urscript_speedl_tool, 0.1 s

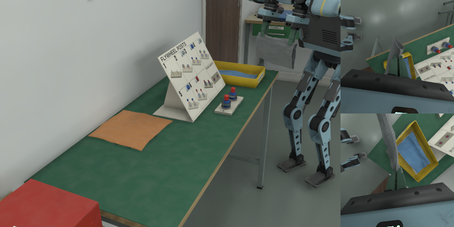R 457 504 1824, -22 97 -11, -82 -25 -52, 2. L 550 505 1662, -21 97 -13, -82 -25 -51, 2. Base. Camera 721, -2 46 89, 100 4 0

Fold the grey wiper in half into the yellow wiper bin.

speedl(in_tool([0.000, 0.000, 0.000, 0.00, 0.00, 0.00]), a=5) # right
rq_move(248) # right
speedl(in_tool([0.000, 0.000, 0.000, 0.00, 0.00, 0.00]), a=5) # left
rq_move(248) # left
set_base([-0.039, -0.075, 0.06])
